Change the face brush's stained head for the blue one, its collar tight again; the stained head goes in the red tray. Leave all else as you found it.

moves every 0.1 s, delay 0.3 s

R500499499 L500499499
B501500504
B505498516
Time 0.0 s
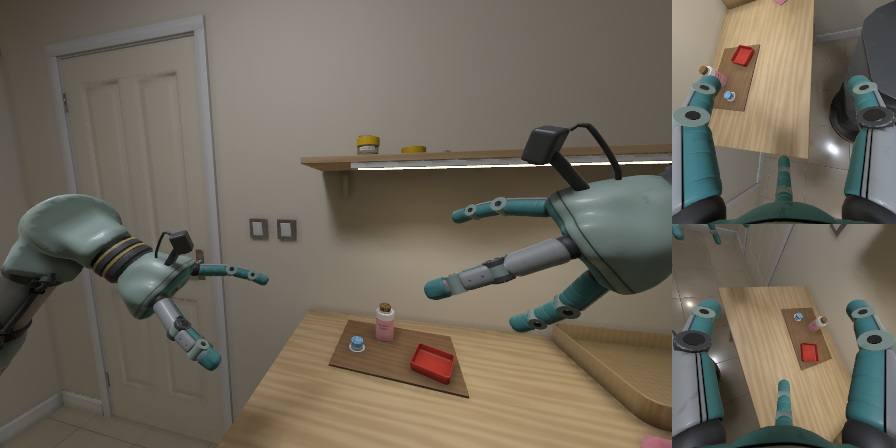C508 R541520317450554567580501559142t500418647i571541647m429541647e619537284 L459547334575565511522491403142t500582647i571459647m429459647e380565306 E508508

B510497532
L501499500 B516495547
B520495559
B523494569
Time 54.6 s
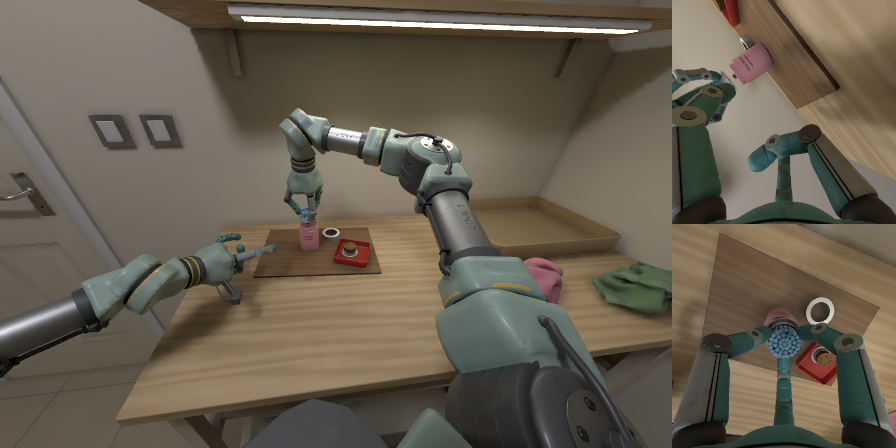C532 R479578402498597524599505490034t500475646i523513646m479512646e543530356 L445593369539542582482591462091t500473599i558467647m442467647e385559261 E461531

Lt500501497
R500498498500501500500
R499500497499502499500
R498502497498503498500
R498505497
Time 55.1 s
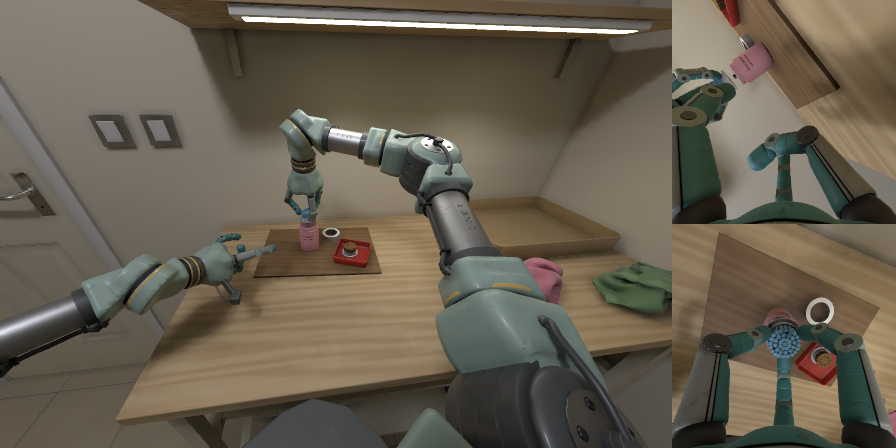C531 R480579402498597524599505490034t500475646i523513646m479512646e544531356 L445593369539542582482591462092t500472600i558467647m442467647e385559261 E461531

R499507498499501498500 Lt500500501
R500508498
R500508498
R500505498 Lt500500502
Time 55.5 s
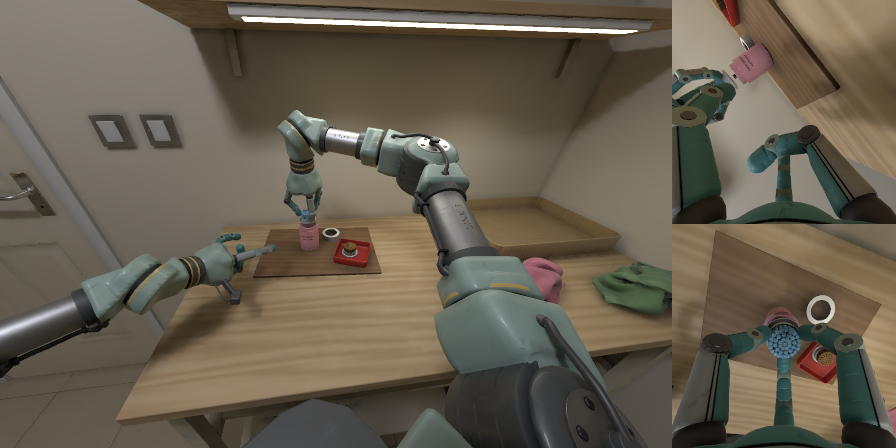C531 R479580402500597523599503488034t500475646i523513646m479512646e542531356 L445593369539542582482591462091t500473598i558467647m442467647e385559261 E461531

R500502498
Lt500499502
hold
Lt500500498
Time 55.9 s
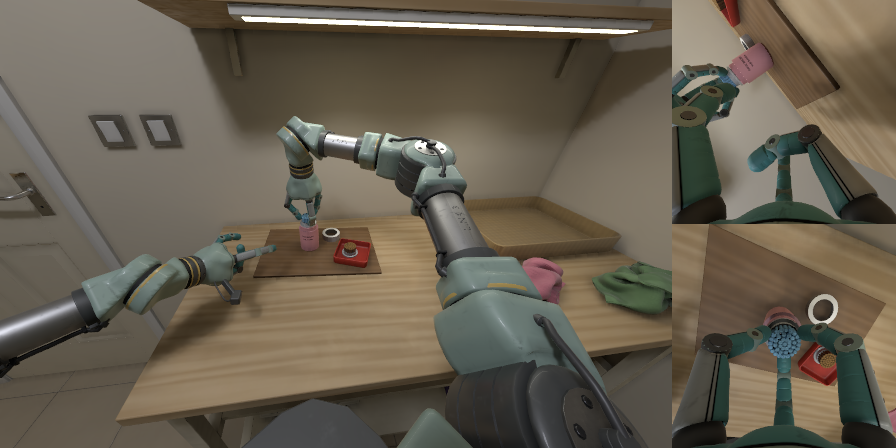C531 R479583401501598522599502488034t500475646i523513646m479512646e542532357 L445593369539542582482591462091t500473599i558467647m442467647e385559261 E461531

Rt500506498i494495498m506494497 Lt500501497
Rt500503499i497497499m503497499 L508499501
R500498498t500499500i499500500m501500500 L523499507
R500497498t500498500i501501500m499501500 L540499515
Rt500497500i502501500m498502500 L554498521
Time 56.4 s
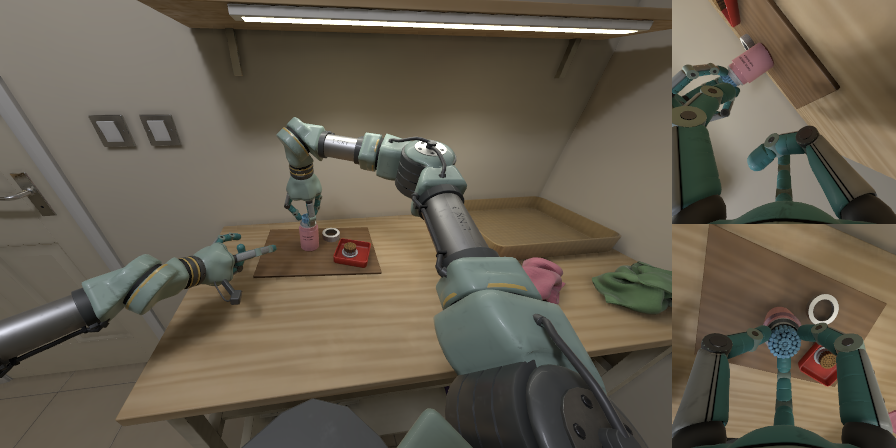C531 R479583401501597522599502488034t500475646i523513646m479512646e542532357 L445593369539542582482591462092t500472599i558467647m442467647e385559261 E461531

R500489499t500497500i503502500m496502500 L557498522
R500476499t500493500i507504500m492504500 L553498519t500500501
R503468501499503501500t500485500i514508500m485508500 L538498513
R509469505497506501500t500486500i511507500 L521498506t500499502
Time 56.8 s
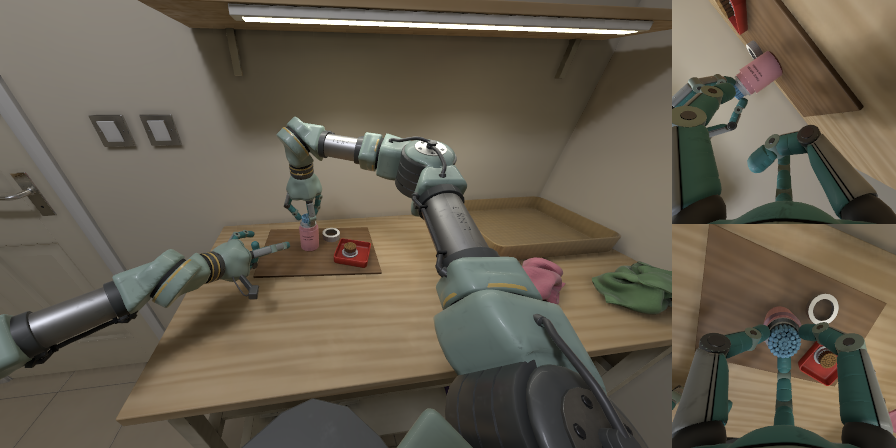C531 R479583401501597522599502488038t500473646i524514647m478513646e542532357 L456593373539542582482591462091t500473598i558467647m442467647e392561267 E461531

R517481512494511502500i508505500
R524496518492515503500 Lt500499502
R528508522490518503500
R531515523489519503500 Lt500501498
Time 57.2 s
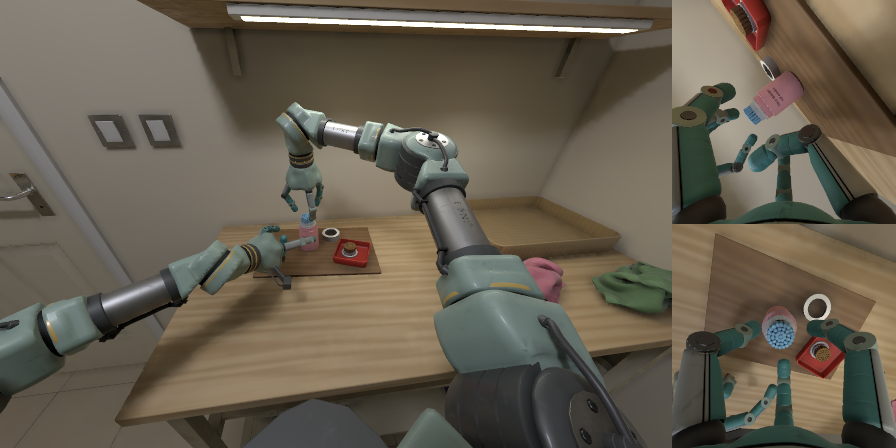C532 R480575402501598521599503485064t500460646i535520647m466519647e540528355 L470593378539542582482591462091t500473599i558467647m442467647e402563276 E461531

R530518522489519502500 L501499498t500501497
R527521519490518501500
R520529515493514500500
R513541509496508500500
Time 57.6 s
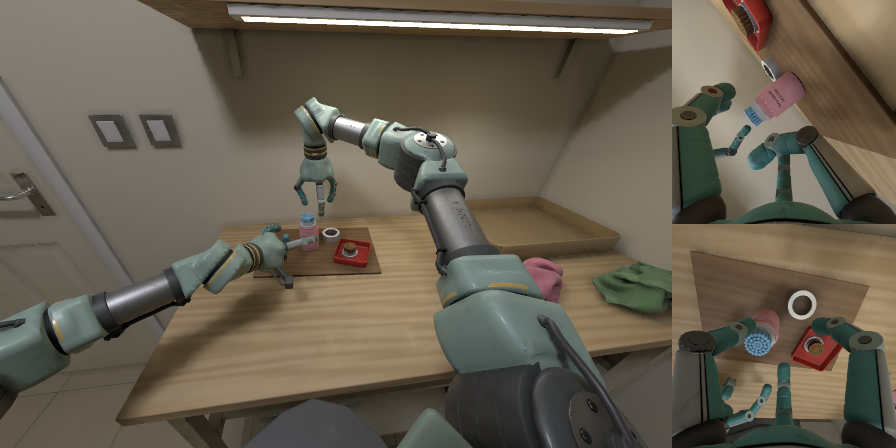C532 R489576409500599510594503467071t500456646i538522647m462522647e540529356 L470593379539542582482591462092t500472601i558467647m442467647e403563276 E461531

R507547504
R504545500 Lt500500501
R501533498
R500517497
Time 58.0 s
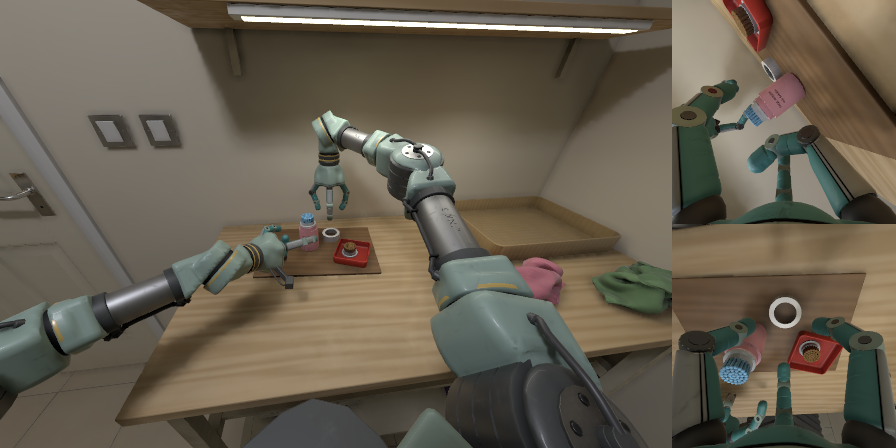C532 R496585415500600500587500451071t500456646i538522647m462522647e538535357 L471593379539542582482591462091t500473598i558467647m442467647e403563276 E461531

Lt500500502
Lt500499502
hold
hold
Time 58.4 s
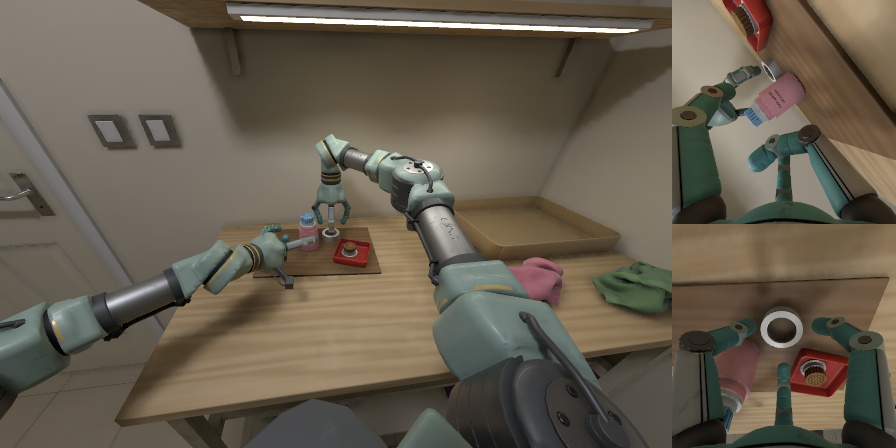C532 R497598415500600500587500450071t500456646i538522647m462522647e540542359 L471593378539542582482591462091t500473599i558467647m442467647e402563276 E461531

R499508498 Lt500501498
R498516498 Lt500501497
R498522497
R499520497
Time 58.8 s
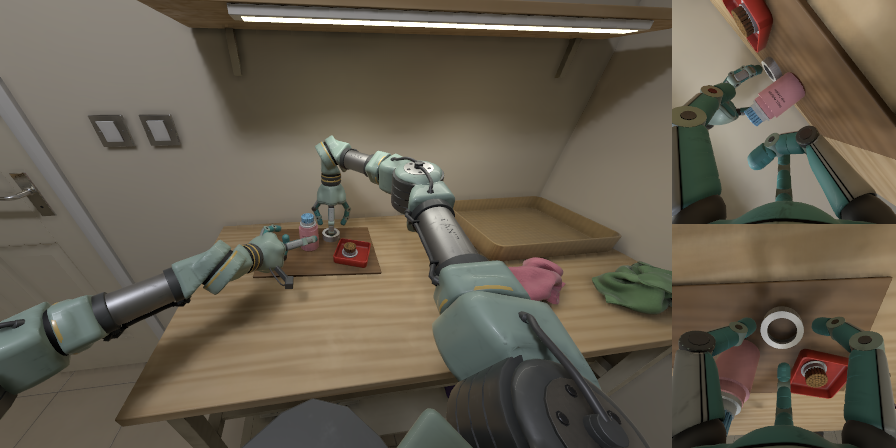C532 R497598415500600500587500450071t500456646i538522647m462522647e541542359 L470593379539542582482591462092t500472601i558467647m442467647e403563276 E461531

R500514498
R500506498
Lt500500501
hold
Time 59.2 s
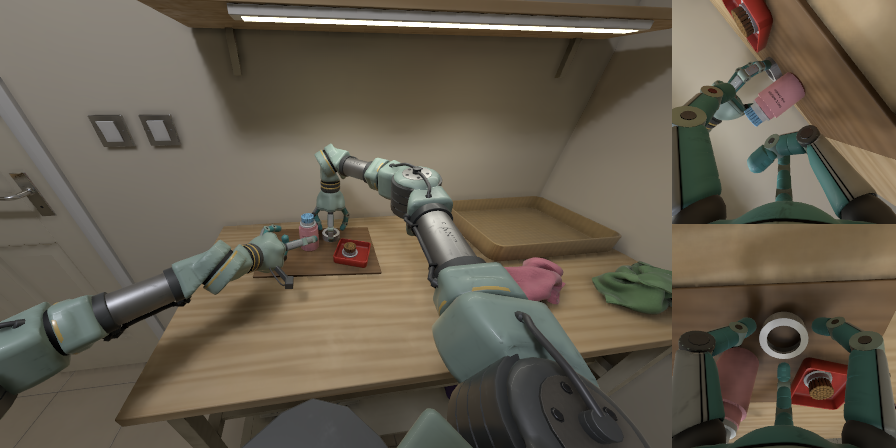C532 R496605415500600500587500450071t500456646i538522647m462522647e541546359 L471593379539542582482591462091t500473598i558467647m442467647e403563276 E461531

hold
Rt500504500i496498500m504498500 Lt500500502
Rt500511500i490494500m510495500 Lt500499502
Rt500508499i490494498m510494498
Rt500502500i498499500m502499500
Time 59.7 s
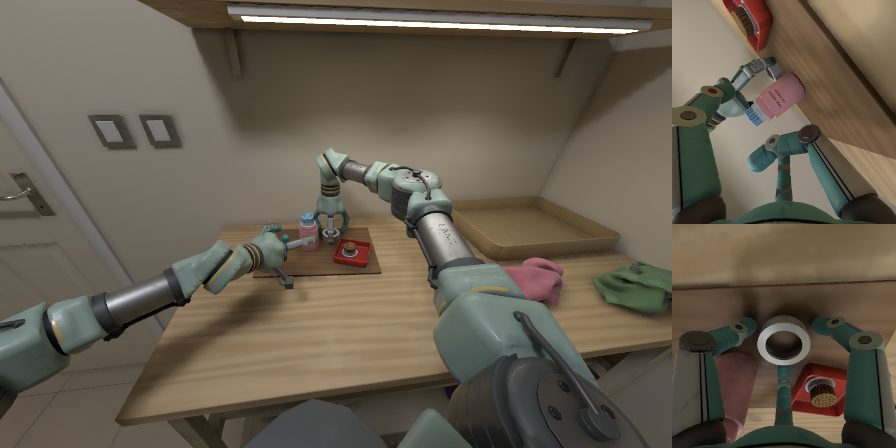C532 R496607415500600500587500450071t500456646i538522647m462522647e541547360 L471593378539542582482591462091t500473599i558467647m442467647e403563276 E461531

Rt500502500i497498500m502498500 Lt500501498
Rt500515496i483490494m517491494
Rt500526491i469482485m531482485 Lt500501498
Rt500530487i463479479m536479479
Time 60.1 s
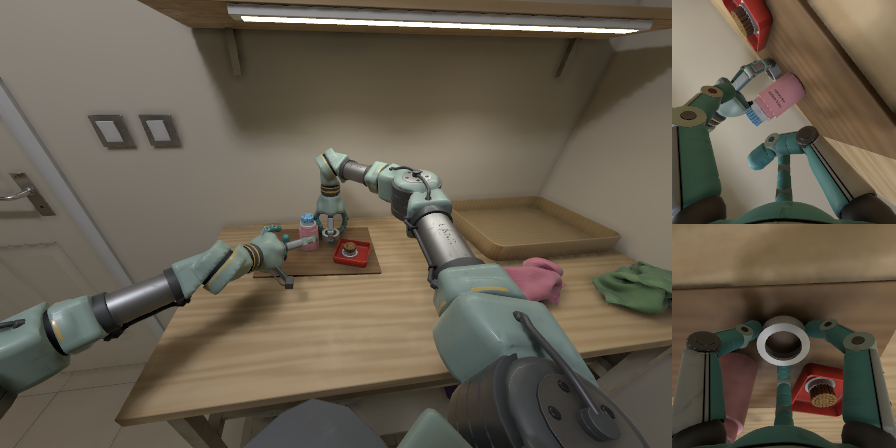C532 R496607415500600500587500450057t500463646i532518646m469518646e541547360 L471593379539542582482591462092t500472601i558467647m442467647e402563276 E461531

R500496498t500527489i467481482m533481482 Lt500500499
R500483498t500524491i470483485m530483485
R500467498t500522491i472484486m529484486 Lt500500501
R500450498t500521492i473484487m527485487
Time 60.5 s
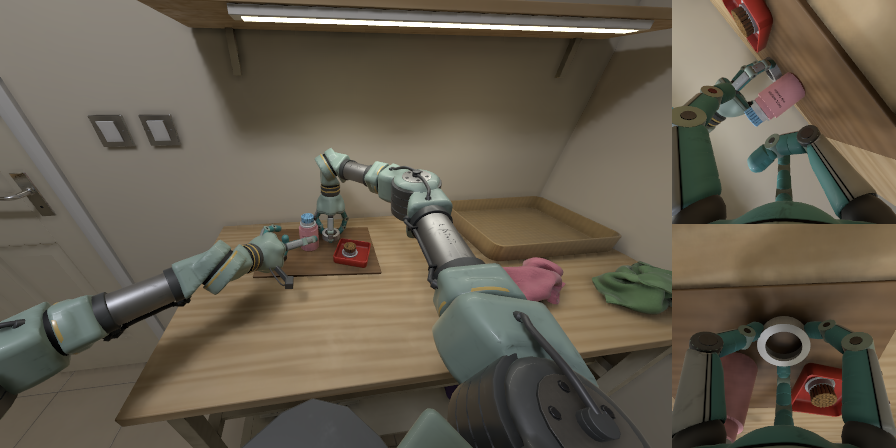C532 R496607415500600500587500450052t500466646i529517646m470516646e541547360 L471593378539542582482591462091t500473598i558467647m442467647e402563276 E461531

R500439497t500520493i474485488m527486488
R499434497m526486488 Lt500499501
R498435496500498500500m526486489
R495448493500487500500i475486489 Lt500499502
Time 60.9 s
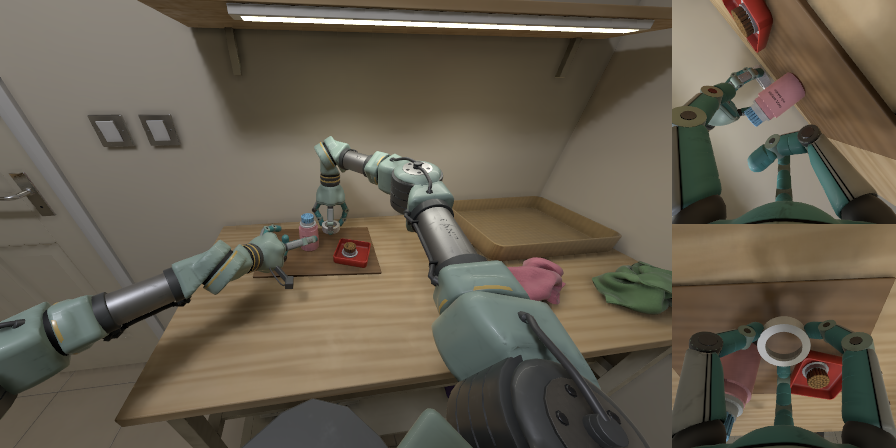C532 R496596415500600500587500450052t500466646i529517646m470517646e540542359 L471593378539542582482591462091t500473599i558467647m442467647e402563276 E461531

R491464490500473500500
R488481488500459499500 Lt500501499
R486491487500452499500 L501500500t500501497
R485495486500447500500 L504507508500498501500
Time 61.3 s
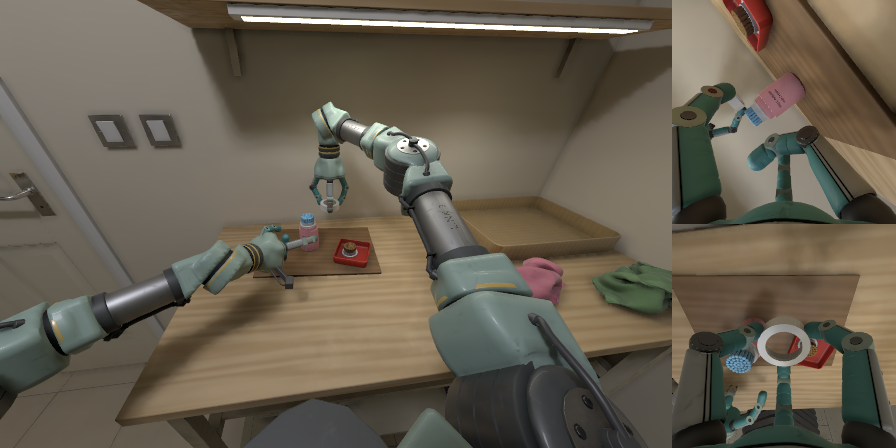C532 R495577414500600500590500457052t500466646i529517646m470517646e535531356 L471593379539542582482591462092t500472601i558467647m442467647e403563276 E461531

R484497485500446500500t500519493m525486489 L508516517500497500500
R484498484500445500500 L512524526500495500500
R484499485500446500500 L513526531500495500500
R483499484500446500500 L513522531500495500500t500500501
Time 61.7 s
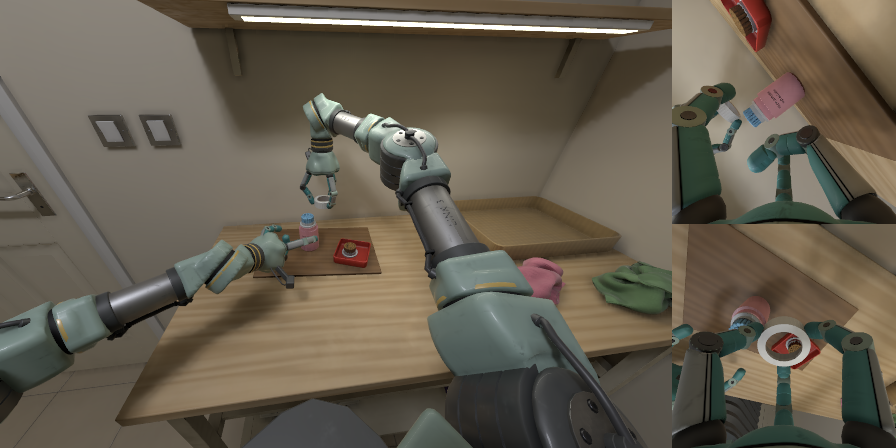C532 R490573411500600500600500510052t500466646i529517646m470517646e533527355 L471594380538542582482591462091t500473598i558467647m442467647e403563276 E461531

R484499485500446500500 L512516528
R485499485500445500500 L511511525
R486501487500446500500 L510507522t500500502
R488505489500450500500 L507502515
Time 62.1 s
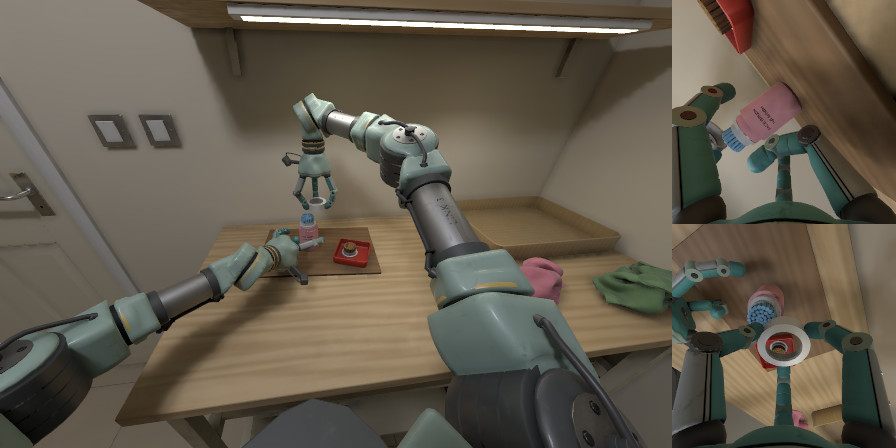C532 R485573406500600500575500566052t500466646i529517646m470517646e532525354 L475602390534543584484590460091t500473599i558467647m442467647e414569282 E461531

R490508490499457500500 Lt500499502
R494507493500471500500 L501498501
R496504495 Lt500500497
Rm526487489 Lt500503499
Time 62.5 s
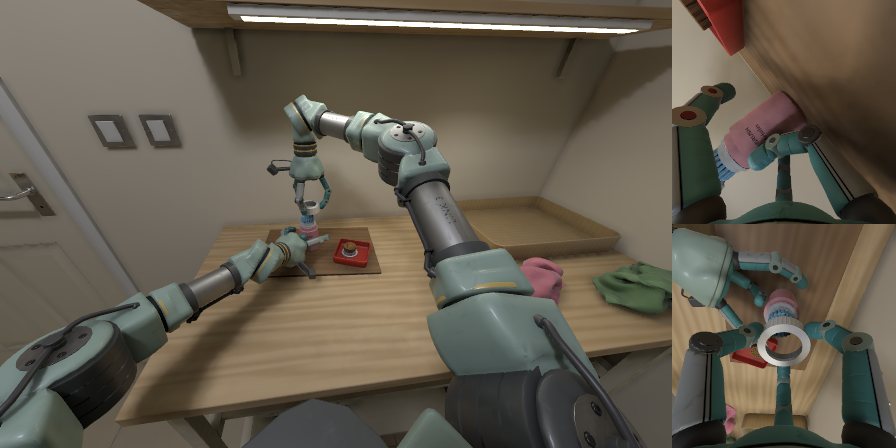C532 R480575403500600500524500597052t500466646i529517646m470517646e531524354 L478605398534543584485590460091t500473601i558467647m442467647e425570286 E461531

Lt500505501
Lt500502497
R501498498500500500500 Lt500499498
hold
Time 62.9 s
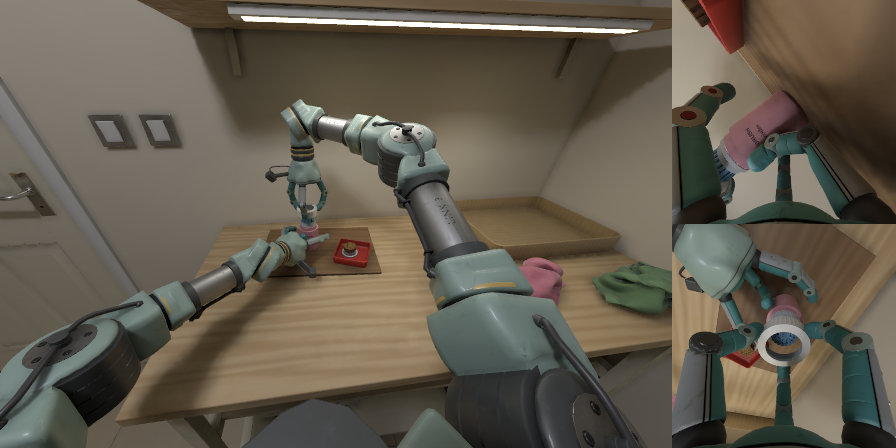C532 R479577402500600500505500600052t500466646i529517646m470517646e531525354 L478605399533543584485590460091t500473599i558467647m442467647e426569287 E461531

hold
R500498498 Lt500499501
Lt500499501
Lt500499502
L499498496
